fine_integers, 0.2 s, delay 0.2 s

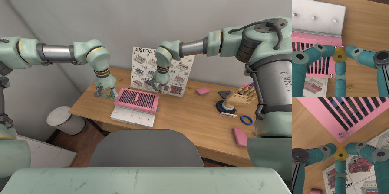R 507 -79 139, 0 0 -100, 99 10 0, 19, tips 0 -16 146, 15 10 146, -16 10 146. L 438 199 169, -1 6 -100, -42 90 6, 19, tips 0 17 146, 16 -9 146, -14 -8 146. Base. Head 0 52. Camera 102 7 589, 61 0 -79, 0 -100 1
50714,-7940,13871,21034,23261,-24,1867,0,-1570,14572,1500,967,14592,-1583,950,14615,43789,19858,16897,-6781,30620,935,1883,0,1742,14565,1604,-886,14596,-1433,-818,14595,0,0,0,-4,9054

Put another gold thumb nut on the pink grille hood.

50706,-8309,13852,21055,23281,36,343,-100,-754,14186,682,549,14192,-459,174,14011,43797,19489,17015,-6780,30604,1015,359,100,1027,14297,467,-311,14068,-274,-298,14024,24,641,100,-11,9054
